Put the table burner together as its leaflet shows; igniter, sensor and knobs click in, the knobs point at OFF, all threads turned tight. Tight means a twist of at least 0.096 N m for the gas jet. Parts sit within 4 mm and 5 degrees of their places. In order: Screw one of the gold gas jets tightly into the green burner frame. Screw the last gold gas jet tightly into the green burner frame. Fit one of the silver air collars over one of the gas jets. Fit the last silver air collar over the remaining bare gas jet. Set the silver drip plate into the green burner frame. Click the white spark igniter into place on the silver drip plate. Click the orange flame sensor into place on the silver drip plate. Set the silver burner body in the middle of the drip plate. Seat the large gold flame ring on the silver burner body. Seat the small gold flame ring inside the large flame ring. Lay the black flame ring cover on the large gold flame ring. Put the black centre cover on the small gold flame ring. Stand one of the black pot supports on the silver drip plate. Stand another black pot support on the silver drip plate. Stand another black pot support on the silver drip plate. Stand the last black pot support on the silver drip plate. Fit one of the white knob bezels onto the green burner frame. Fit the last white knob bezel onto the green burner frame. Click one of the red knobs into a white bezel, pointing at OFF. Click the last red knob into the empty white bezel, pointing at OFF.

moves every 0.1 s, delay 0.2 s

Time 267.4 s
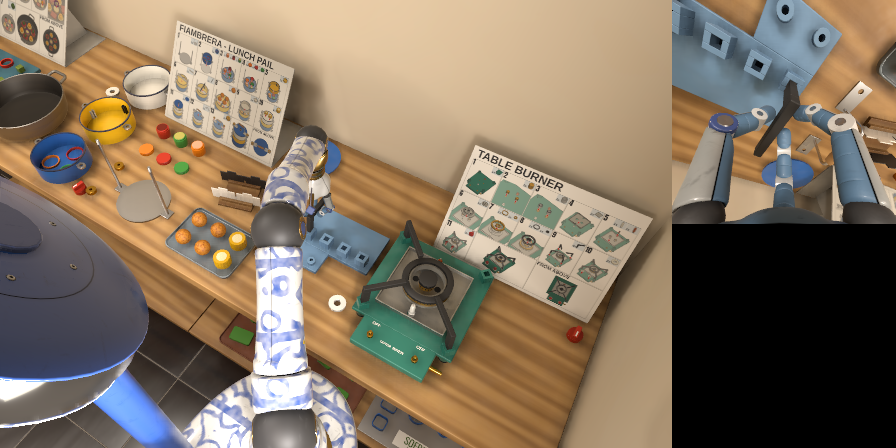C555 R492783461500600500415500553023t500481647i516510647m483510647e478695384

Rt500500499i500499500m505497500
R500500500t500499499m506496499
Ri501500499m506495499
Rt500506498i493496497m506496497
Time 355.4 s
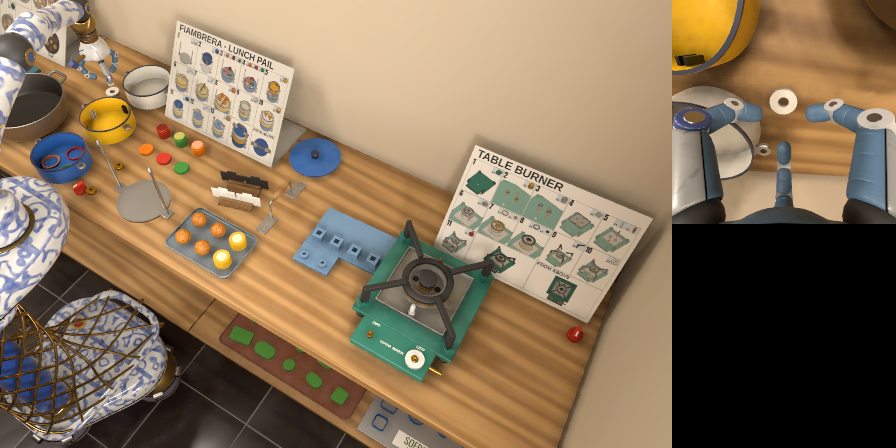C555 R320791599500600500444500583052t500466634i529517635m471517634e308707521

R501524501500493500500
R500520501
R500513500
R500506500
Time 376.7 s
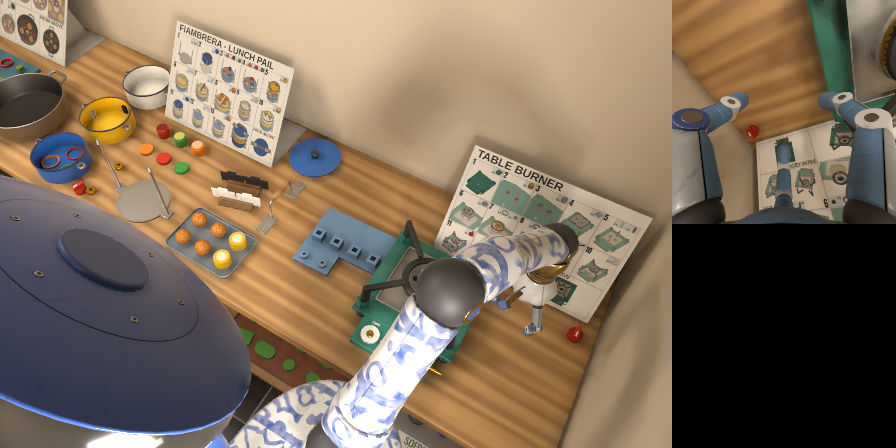C555 R607767380502600498492502600087t500448647i544525647m455525647e544669340

R532508501501507499500t500505500i496497500m504498500
R532509501501506499500i496497500m504497500
R532510501500506499500t500505500i496497500m504497500
R532511501500507499500t500505500i496498500m504497500
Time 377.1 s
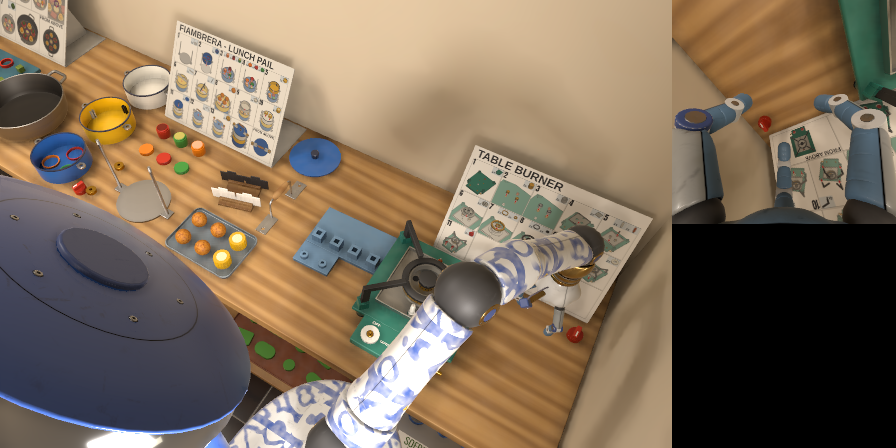C555 R621771380503600497502502600077t500452647i539523647m461523647e553678343

R532512501500507499500t500505500i496498500m504498500
R533514501501507499500t500505500i496498500m505498500
R532516501501507499500t500505500i496498500m505498500
R531521501501506498500t500506500i496498500m504497500
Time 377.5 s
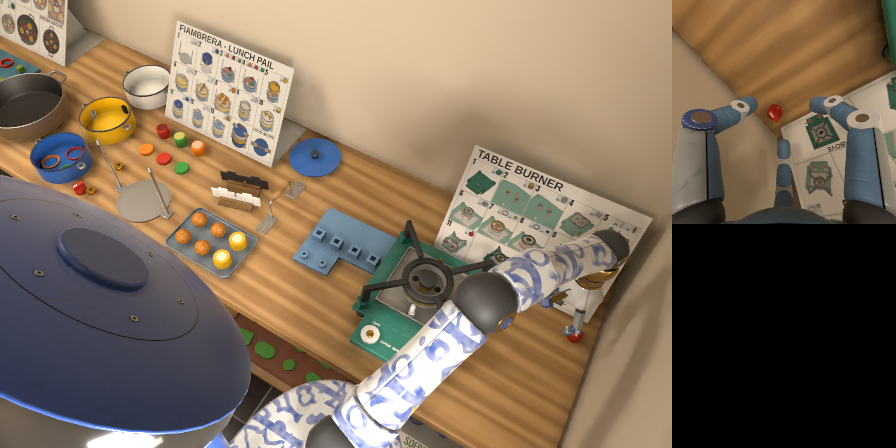C555 R634775381503600497512503599066t500459647i535520647m465520647e563690346

R529528501500506498500t500501500i499499500m501499500
R521529501500504499500t500505499i494497499m506497499
R511526500501502499500t500502500i498499500m502499500
R503518500t500503499i497498499m503498499
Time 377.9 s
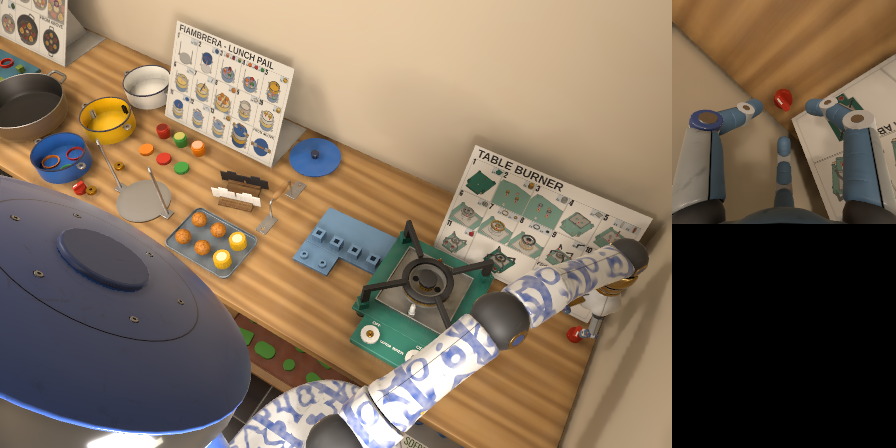C555 R647784381504600497521502598055t500465647i531518647m469518647e572709347

R501510500t500501500i500500501m499500500
R501504501
R500502501500500500500
hold
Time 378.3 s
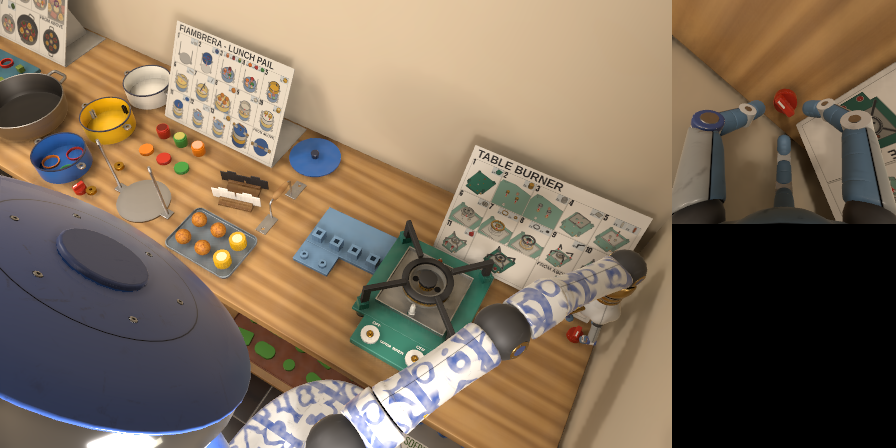C555 R650792381505600497523502597049t500467646i528516646m472516646e575716346

R500500500t500499500
Ri500500499
hold
hold
hold
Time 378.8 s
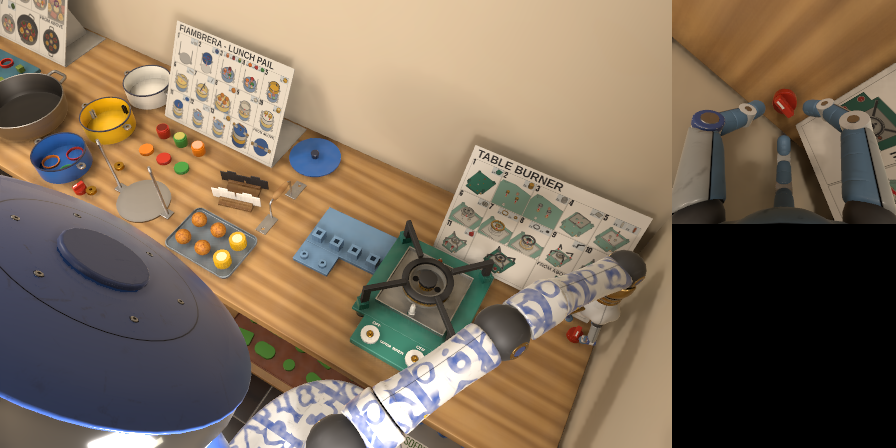C555 R650793381505600497523502597050t500467646i528516646m471516646e575717346

R499506499
R498512498
R498516498
R499515499
R499515500
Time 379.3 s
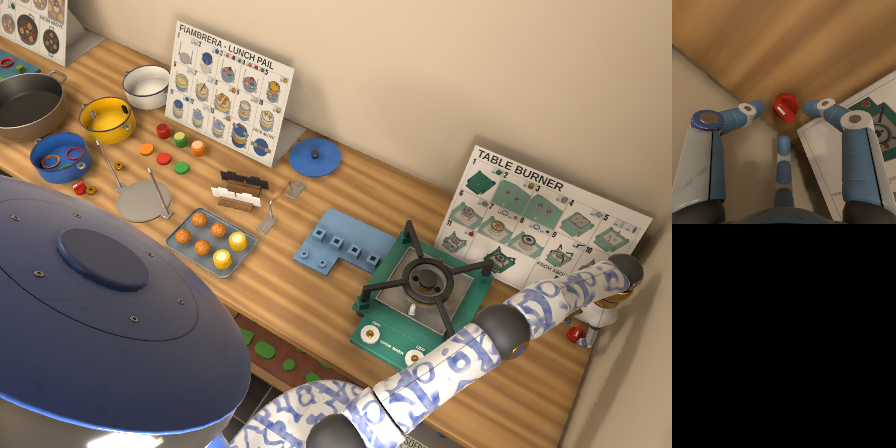C555 R650796381505600497523502597050t500467646i529516646m471516646e575717346

R500513500
R500508500
hold
hold
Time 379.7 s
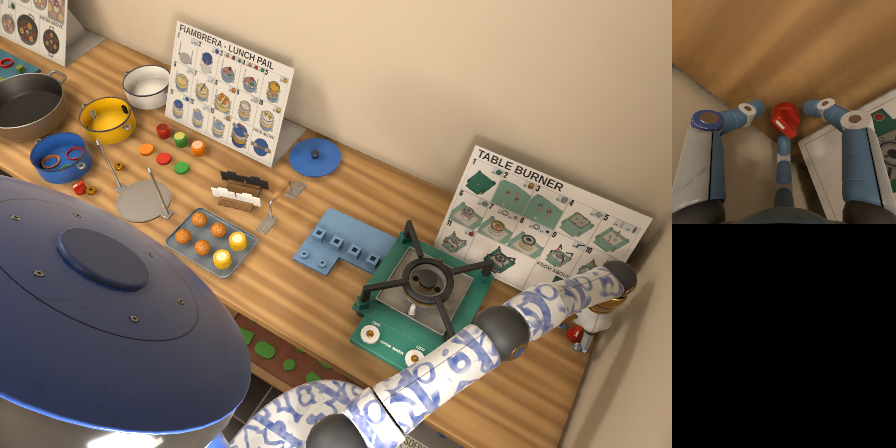C555 R649802380504600497523502597050t500467646i529516646m471516646e575719347

Rt500502500i498499500m502499500
R500500500t500508500i493496500m507496500
Rt500511500i490494500m510495500
Rt500511500i490494500m510495500
Rt500502499i497499499m503499499
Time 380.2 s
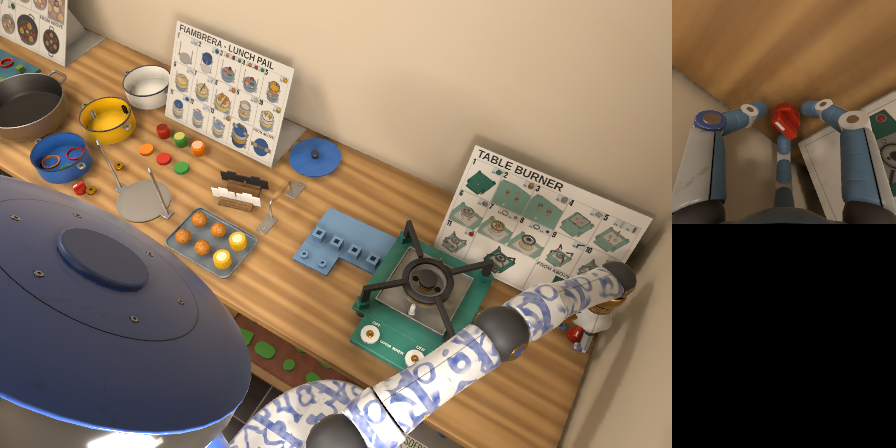C555 R649802380505600497523502597042t500471646i525514646m475514646e575719347

Rt500504498i493496497m507496497
Rt500509495i487493493m513493493
Rt500511495i485492492m515491492
R500498500i486492493m514492493
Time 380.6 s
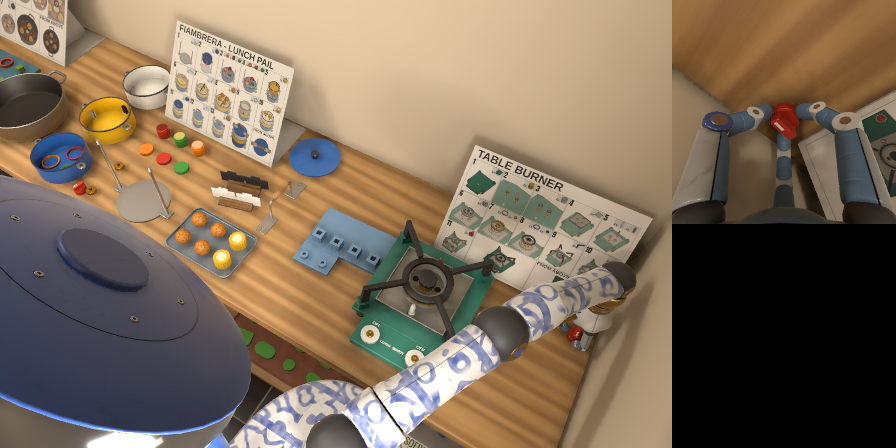C555 R649802380505600497523502597032t500476646i521512646m479512646e575719347

R500493500
R500487500i487493494
R500482500
R499482500
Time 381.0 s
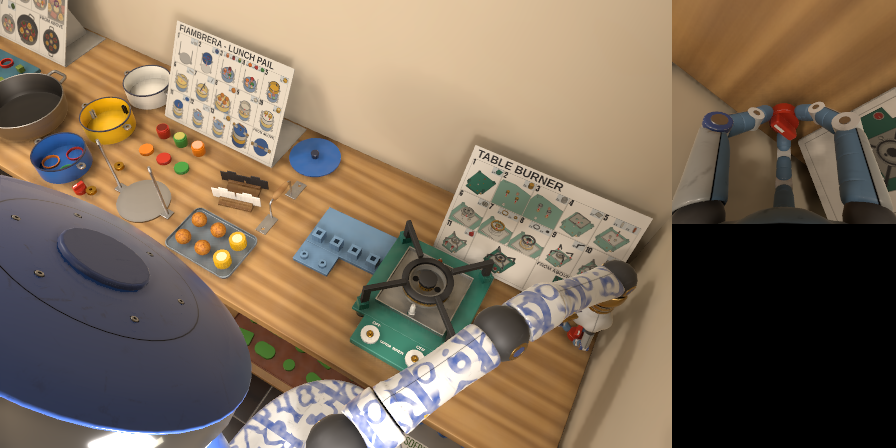C555 R649801380505600497523502597029t500478645i520511645m480511645e575719347

R499488500
R500495500
hold
hold
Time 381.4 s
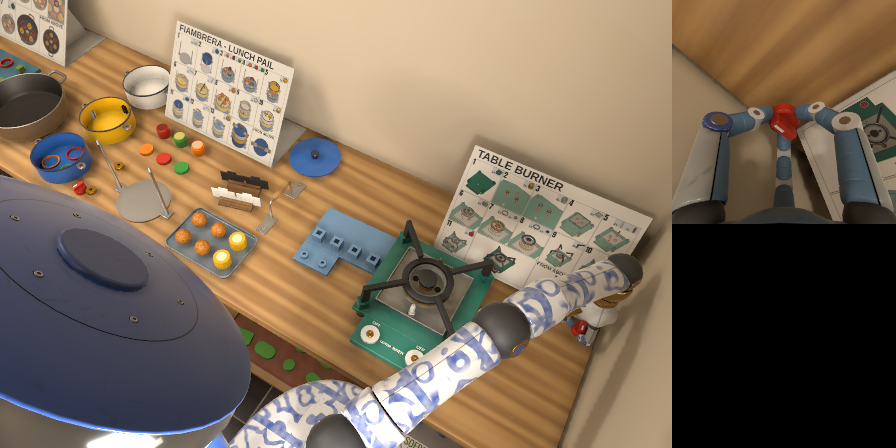C555 R649795381505600497523502597029t500478645i520511645m480511645e575715347

R494487500500504500500
R486475499500510501500
R471466499501520501500
R459466499502530501500
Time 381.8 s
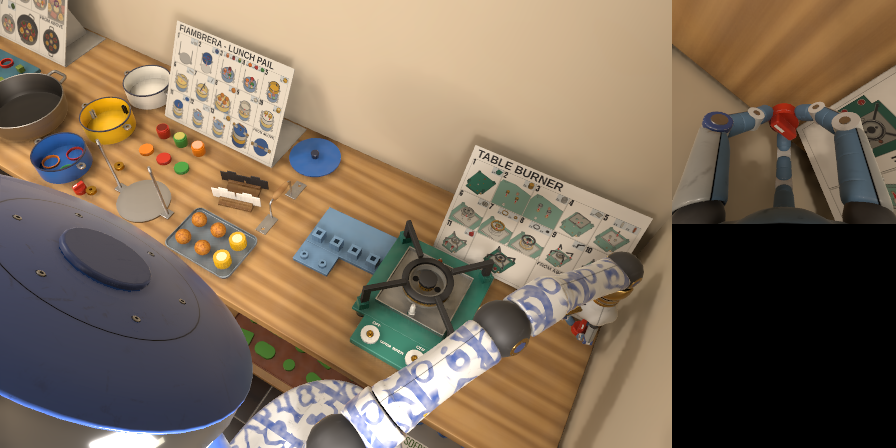C555 R648792381505600497527502596029t500478645i520511645m480511645e574714347

R449468499502537501500
R445472499501540501500e455449505
R444476498501541502500e454457505
R444480499501541503500
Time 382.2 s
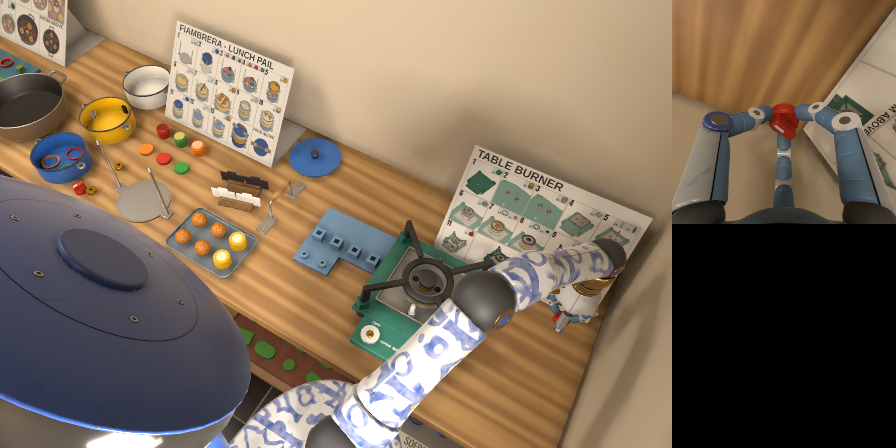C555 R631778380503600499565499576029t500478645i520511645m480511645e561690347

R444483498501541503500
R444485498500541503500
R443486498500542503500
R444488499499541503500
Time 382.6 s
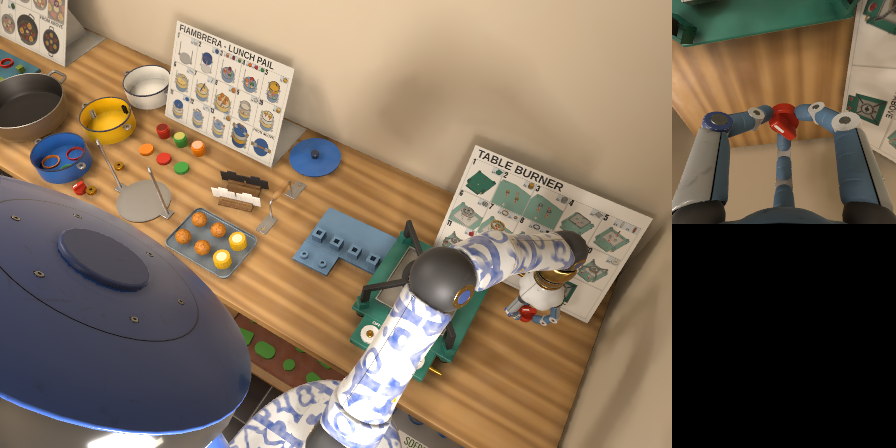C555 R608770380501600500596499527029t500478645i520511645m480511645e542673348

R444490499499541503500
R445492499499541503500
R445494498499541503500
R444496498498541503500
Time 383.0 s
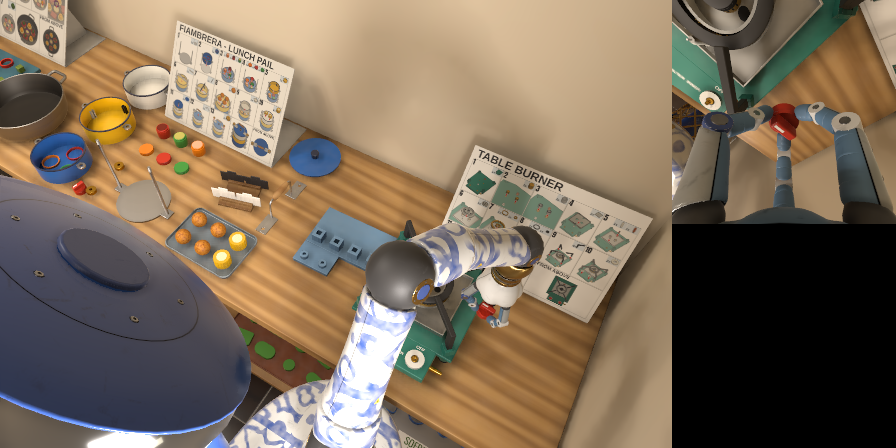C555 R584765379499600501595502468029t500478645i520511645m480511645e525663343

R444497499498541503500
R444499499498541503500
R445503498498541503500
R444506498498541503500e480493482
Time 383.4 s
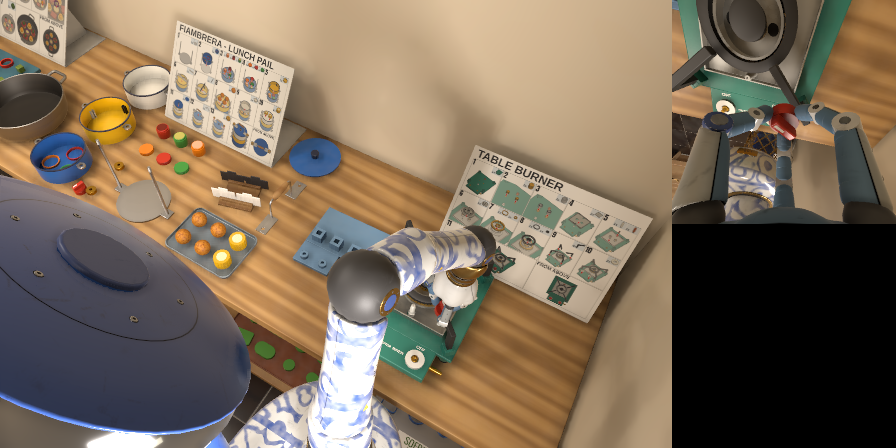C555 R561764379496600501561503420029t500478645i520511645m480511645e512657335

R445512498498540503500
R446519498497540504500
R454529499497535503500
R464535500498527502500
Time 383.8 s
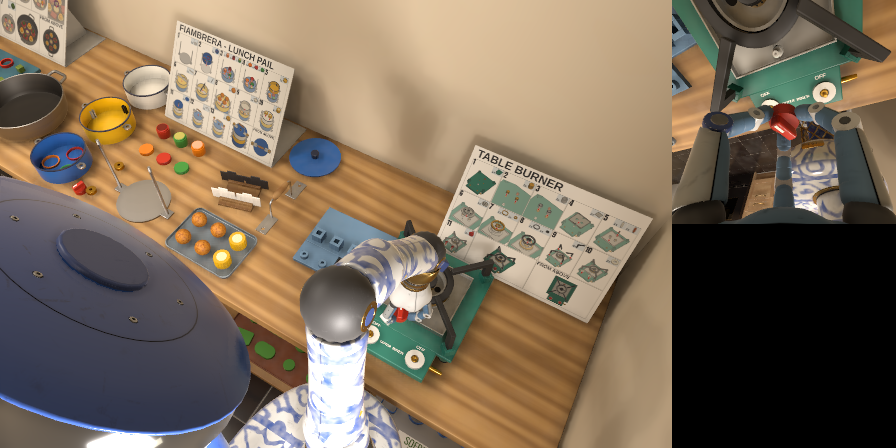C555 R538768379494600502506503400029t500478645i520511645m480511645e504653327

R479534500499515502500
R492527499500506501500
R499516500
R500507500
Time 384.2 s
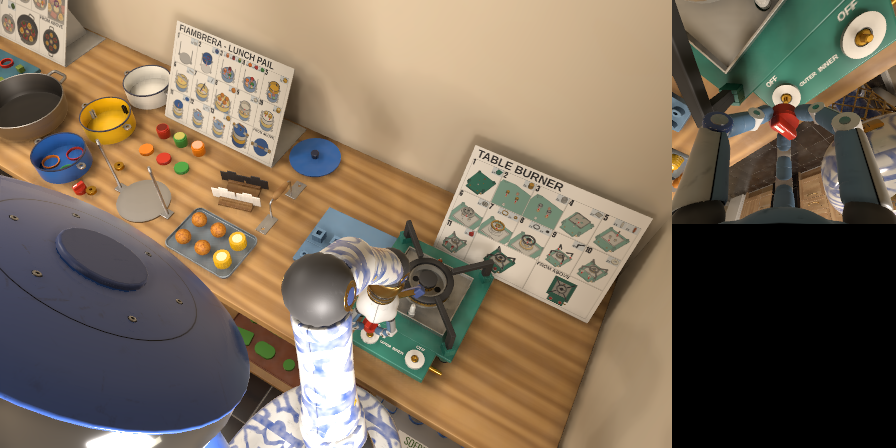C555 R525781379492600502474500403029t500478645i520511645m480511645e498656333

R500502500
hold
hold
R500500500
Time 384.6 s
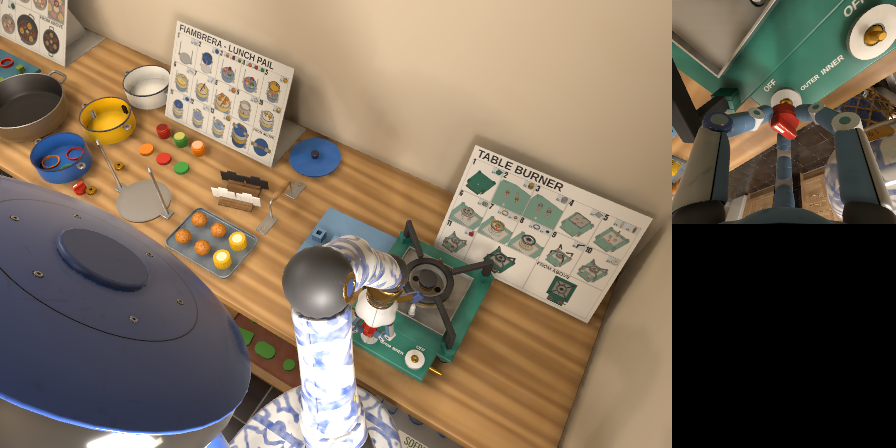C555 R525784378493600502473500404029t500478645i520511645m480511645e498657337

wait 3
R502503500500502502500
R504506499500504503500
R503509499
R501510499
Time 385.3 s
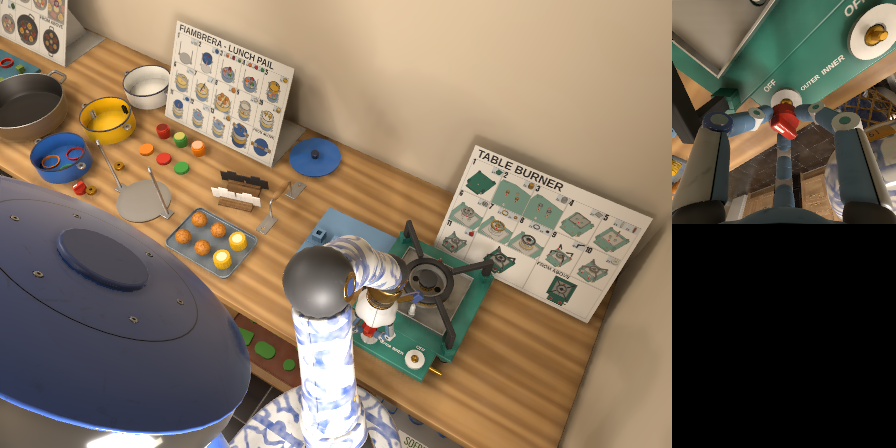C555 R525785378492600502473500404029t500478645i520511645m480511645e498658338

R500507500
Rt500508497i487494494m513491493
hold
hold
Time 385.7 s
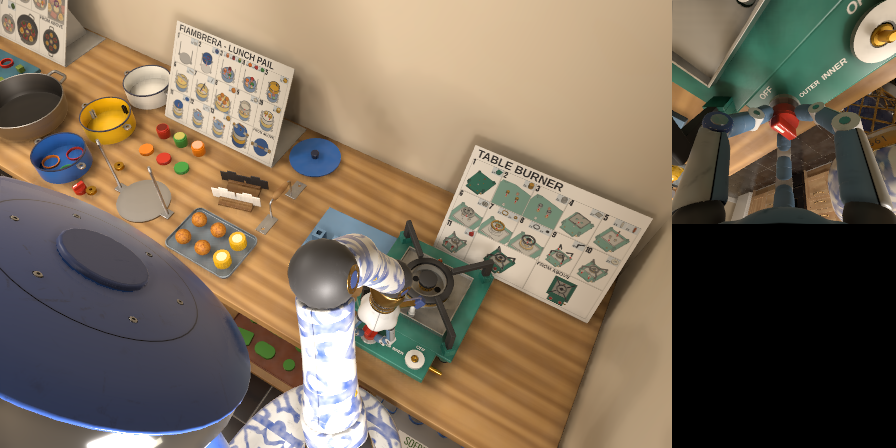C555 R526788378490599502470499405029t500478645i520511645m480511645e499660342

hold
hold
hold
R500499501
hold
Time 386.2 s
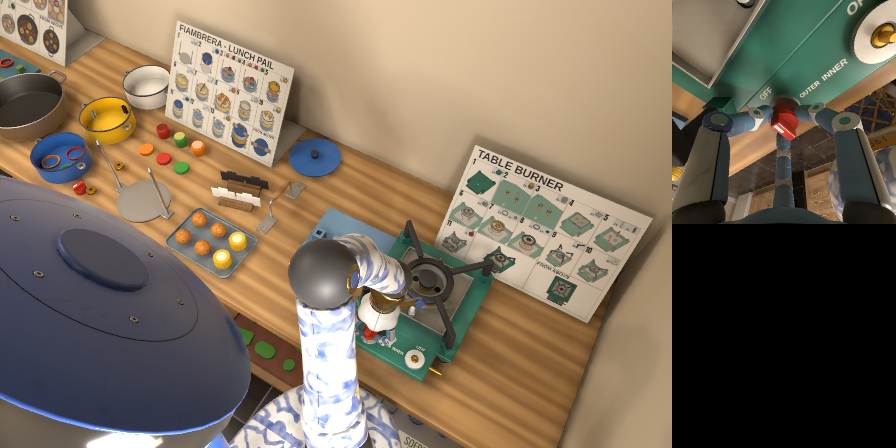C555 R526788378490599502470499405029t500478645i519511645m480511645e499660342

Ri487493494m514493493
R501500501
hold
R500501501t500515493i480488488m522487487
R500504501t500520490i474485483m527484482
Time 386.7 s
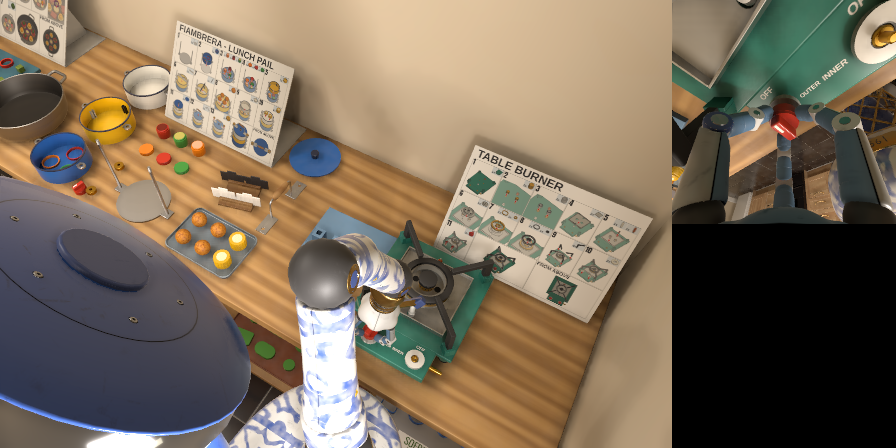C555 R526788378490599502470499405029t500478645i519511645m480512645e499660342

R500507501t500520490i473484483m528484481
R500508501
R500509501i474485484m527484482
R500512501t500521489i474485483m527485483
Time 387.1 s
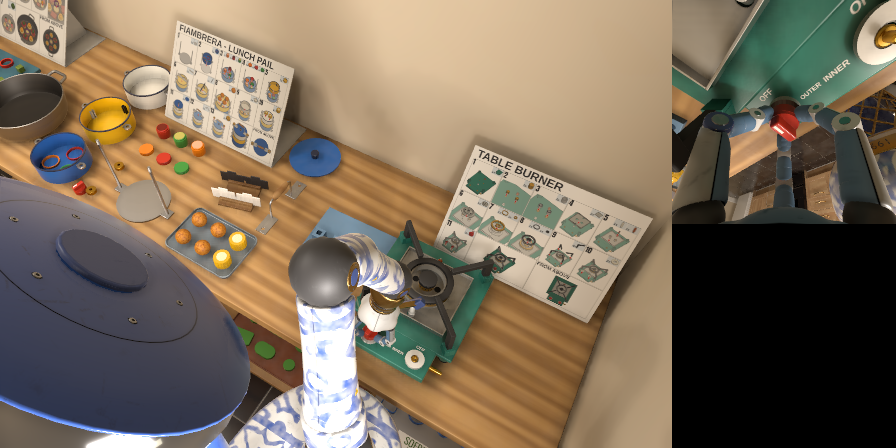C555 R526790378490599502470499405028t500479645i519511644m481511644e499660343

R500512502
hold
R500510501
hold
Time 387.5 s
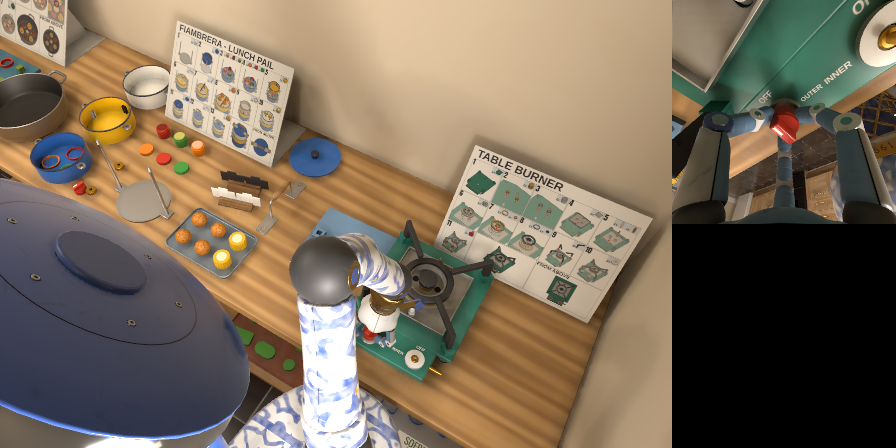C555 R526791378490599503470500405028t500480644i518512643m481512644e500661344

hold
R500506501500500500500
R500502501
R500499501
R500496500
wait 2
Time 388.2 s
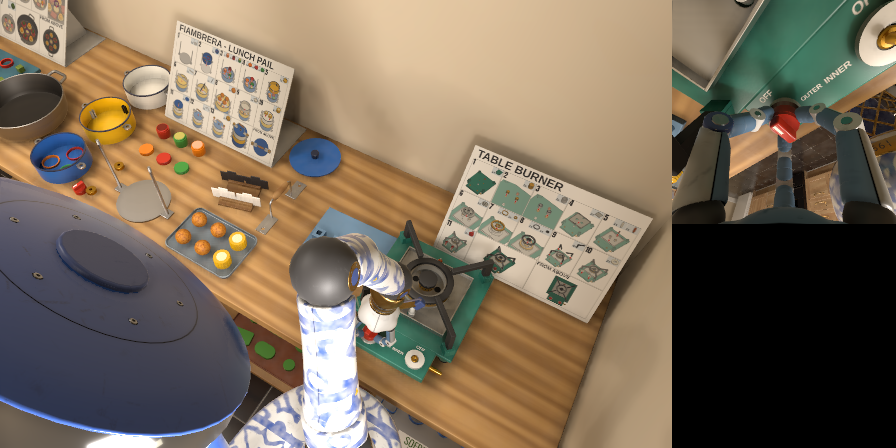C555 R526790378490599502470499405028t500479644i519511643m481512644e499660343

hold
R500499501m526485485
R500500501t500516492i479488489m520488489
Rt500506498i493496497m507496497
R500500501t500499500i501500500m500500501
Rt500499500i501500500m499500500
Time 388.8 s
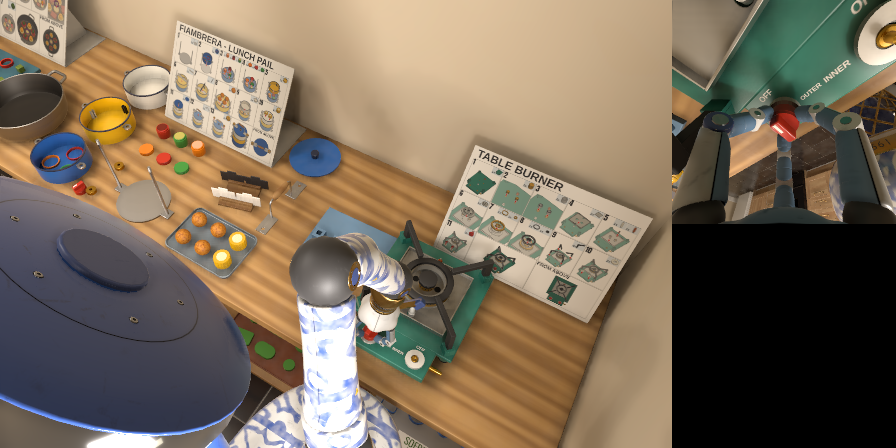C555 R526790378490599502470499405029t500478645i519511644m480512644e499660343

Rt500498500i501500500m499500500
Rt500498500i501500500m498500500
R500501500t500496500i502501500m497501500
Rt500497500i502501500
Ri502501500
Rt500499500
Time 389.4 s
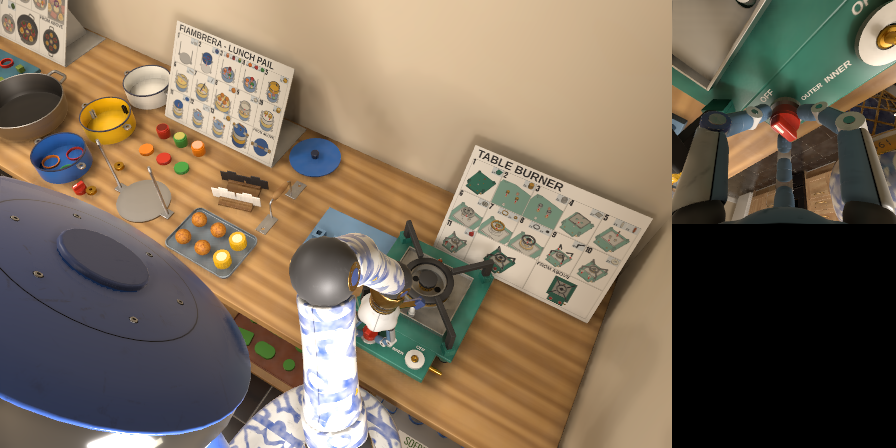C555 R526790378490599503470500405035t500475645i522513645m478513645e499660343

Rt500497501i502501501m498501501
Rt500496501i503501502
Ri503501502m497501502
Ri503501501m498501501
Rt500499500m498501501
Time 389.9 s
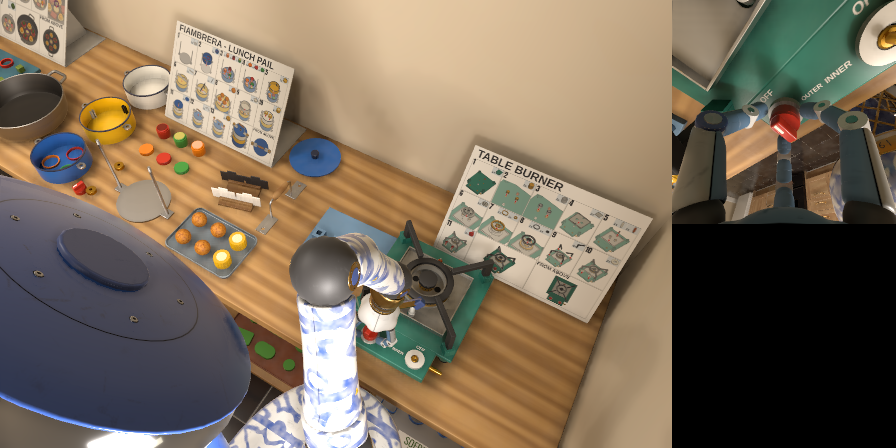C555 R526790378490599503470500405044t500469646i526515646m474515646e499660343

Ri501501500
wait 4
Rt500505500i495497500m505497500
Rt500511500i491494500m510494500
Rt500511500i490494500m510494500
Rt500502499i496498498m504498498
Rt500505497i490495495m510494494
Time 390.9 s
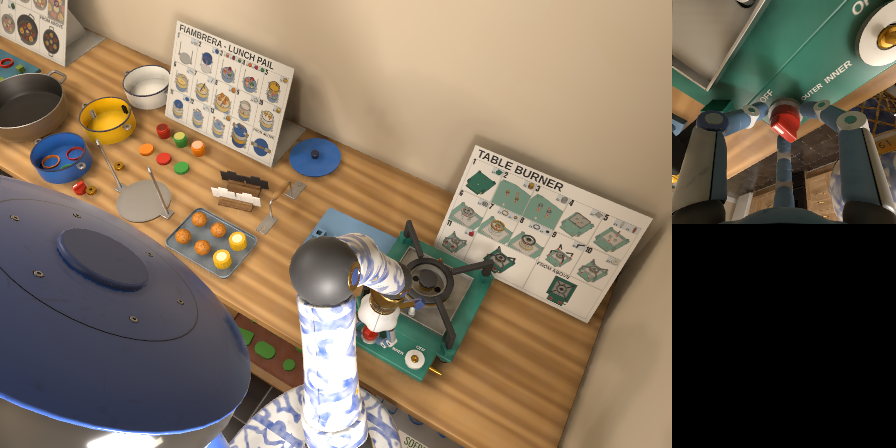C555 R526790378490599503470500405038t500473646i524514647m476514647e499660343

Rt500512494i482490490m518490490
R500500500t500515493i479488489m521488488
Rm520488489
R500499500500498500500t500508497i486492494m514492494
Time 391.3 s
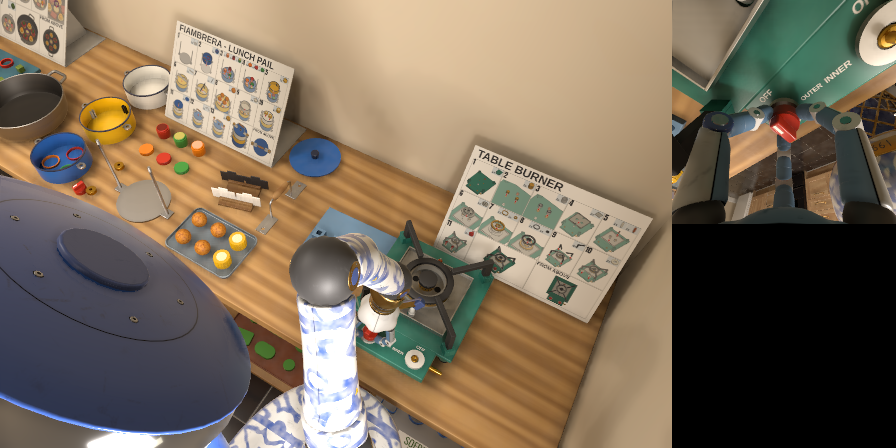C555 R526790378490599502470499405030t500478645i521512646m480512646e499660343

R500499500501495500500
R500499500501494500500
R500499500501495500500i486492493
R500500500501496500500t500510495i485490492m517492492
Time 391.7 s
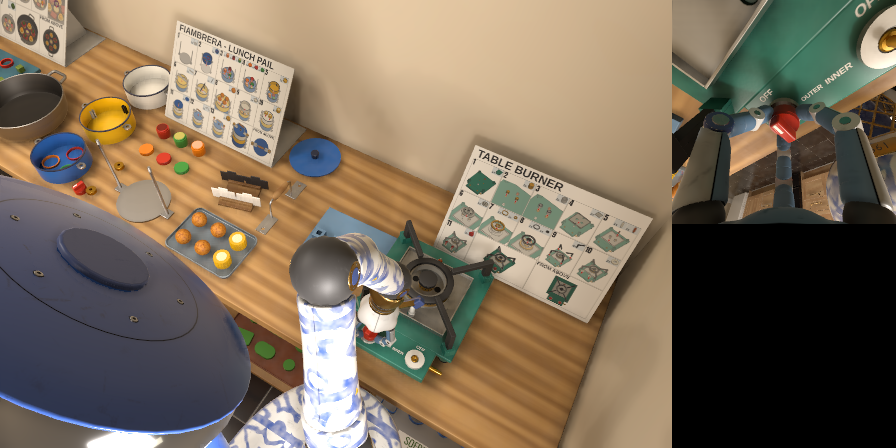C555 R526790378490600502474500403030t500478645i520512646m480511646e499660343

Rt500512494i483488490m519491490
Rt500514494i481487489m521491489
R500499501500499500500i482487489
hold
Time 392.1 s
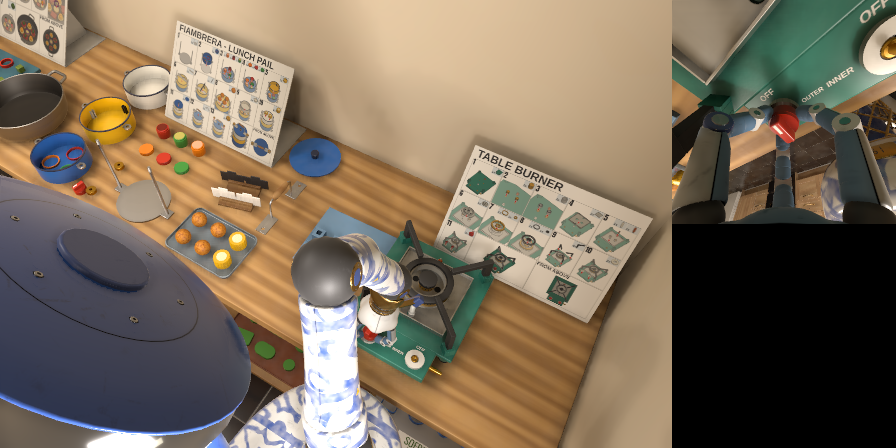C555 R526790378490600503478501402030t500478645i520513646m479510646e500660343

Rt500513494i482486489m522491489
Rt500507497i491493495m511495495
Rt500499500i499500500m500499500
Ri501500500m499500500
Rt500498500i501501500m499500500
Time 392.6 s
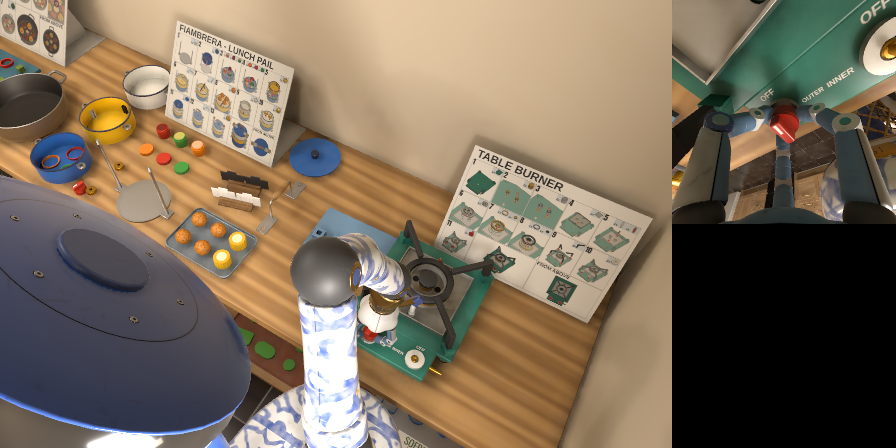C555 R526790378491600502479500402030t500478645i520513646m479511646e500660343

Rt500498500i502501500m499501500
Rt500497500i502501500m498501500
Ri502501500
Rm498501500
Rt500498501i502500500m499502500
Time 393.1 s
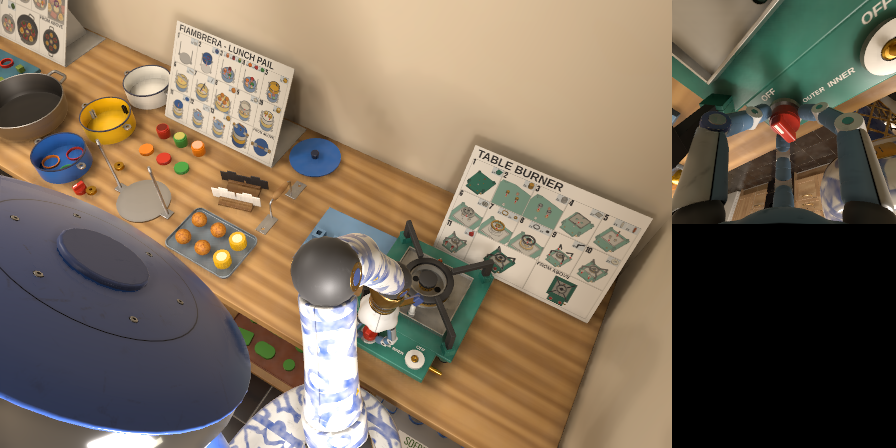C555 R526790378490600503479501402037t500475646i522515646m476512647e500660343

Rt500498501i502500500m499502500
Rt500498501
Rt500498500
Ri501500500
Rt500499500
hold
Rt500505500i496497500m505497500
Rt500510500i491494500m509495500
Rt500505499i494496498m507497498
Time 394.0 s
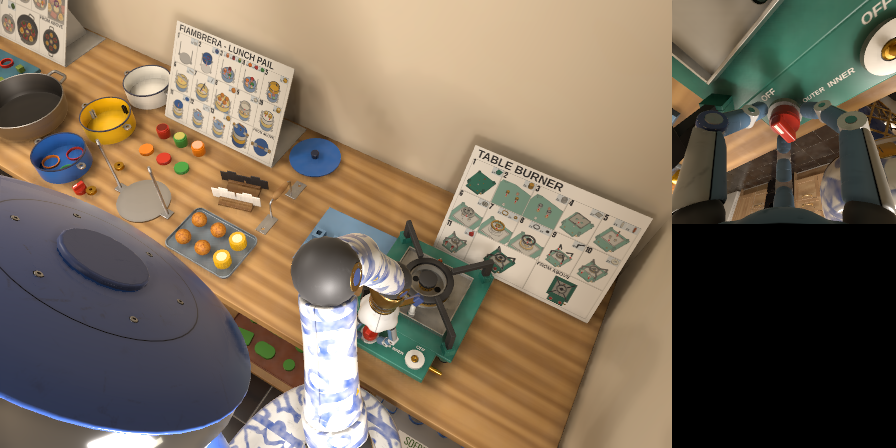C555 R526790378490600503479501402043t500471646i525515646m475514647e500660343

Rt500501500i499500500m501500500
R500500500t500504498i494496497m507496497
Rt500512496i484491493m516491493
Rt500519492i476486487m525486487
Rt500519491i475486486m525486485
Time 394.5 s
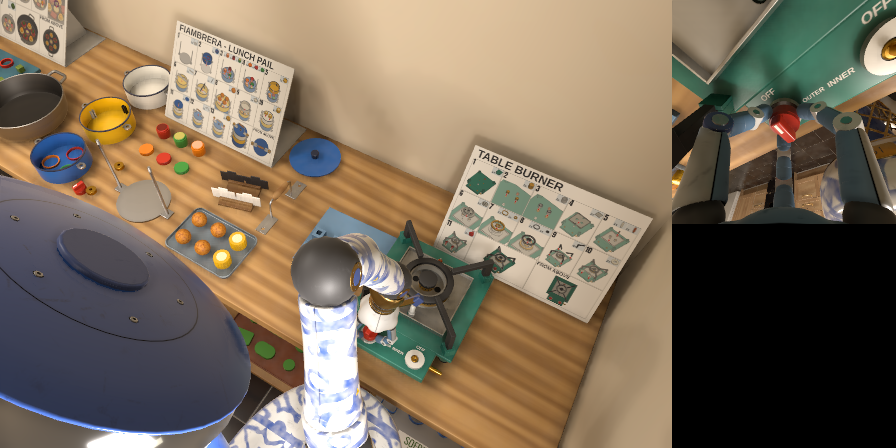C555 R526790378490600503479500402033t500477646i522513646m479512647e500660343

R500499500501497500500
R500499500501494500500
R500499500501493500500i476485486
R500499500501493500500
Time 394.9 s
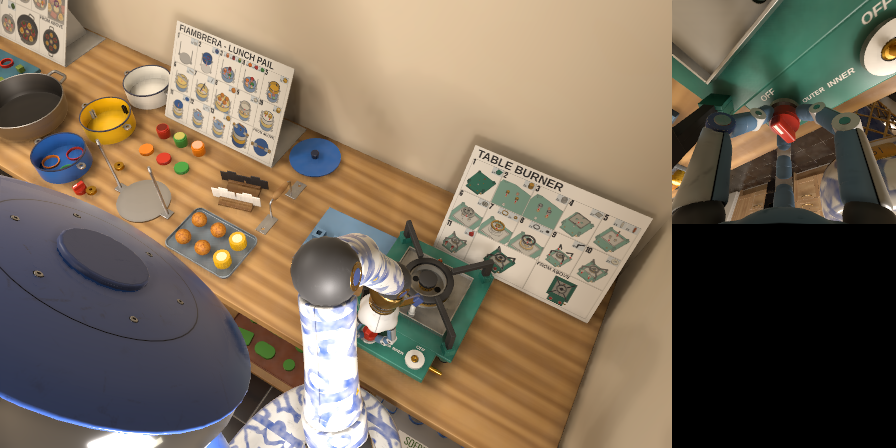C555 R526790378491600503481501402029t500479646i520512646m480511646e500660343

R500499500501495500500
R500499500501496501500i478483486m526489485
R500499500501497501500
hold
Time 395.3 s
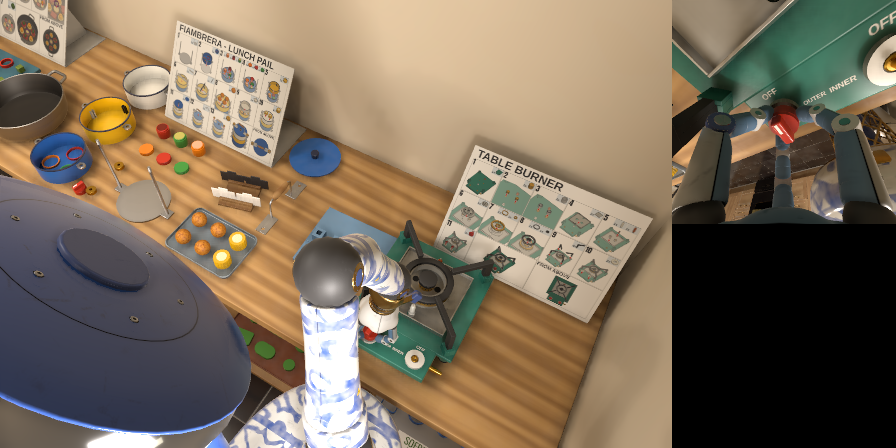C555 R526790378491600503490502401029t500479646i519513646m479510646e501660343

R499499500500498500500
hold
Ri479482486m527490485
R500499500
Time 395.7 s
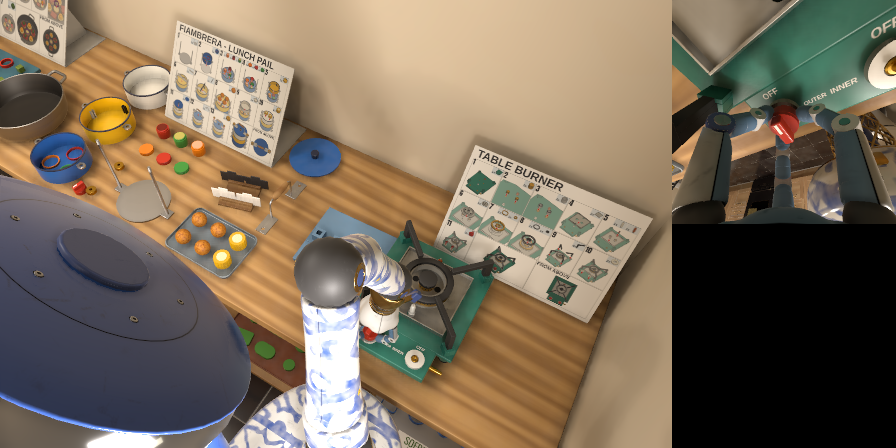C555 R526790378491600503492502400029t500479646i519513646m479510646e501660343

hold
hold
hold
hold
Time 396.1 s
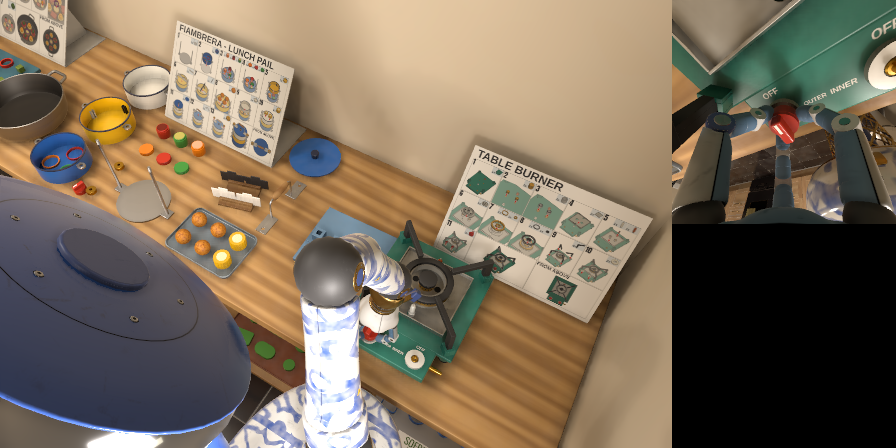C555 R526790378491600502493502400029t500479646i519513646m479510646e501660343

R500498500
Ri479481486m527490485
hold
hold
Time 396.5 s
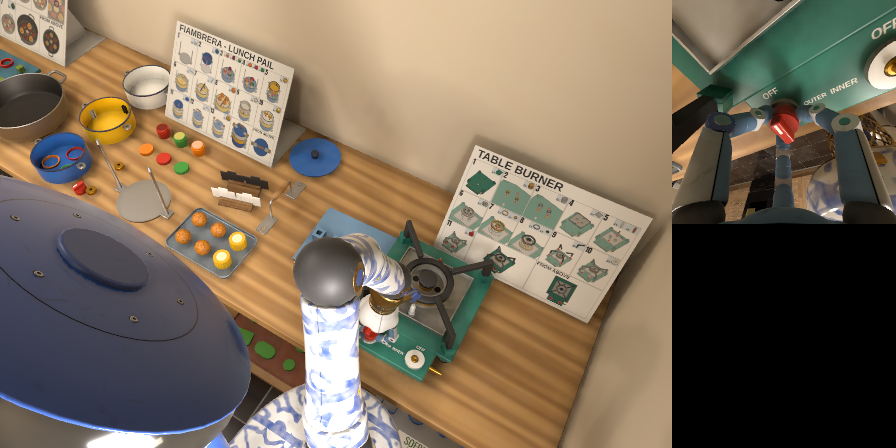C555 R526790378491600502493502400029t500479646i519513646m480510646e501660343

Rt500511496i486489493m517494493
Rt500502499i497498499m503499499
Rt500499500i500501500m499500500
R500499500t500499500i501501500m499500500
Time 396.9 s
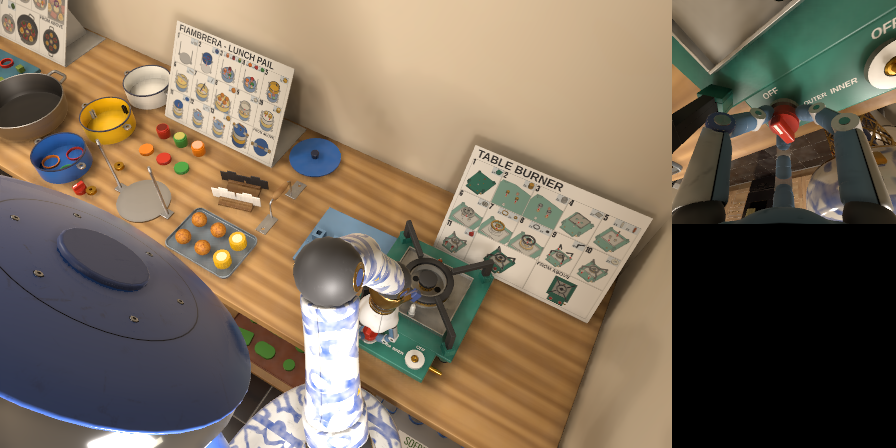C555 R526790378491600502493502400029t500479646i520512646m480511646e501660343

Rt500498500i502501500m499501500
Rt500498499m499501499
Rt500493499i506503499m495503499
Rt500494500i505502500m496503500
hold
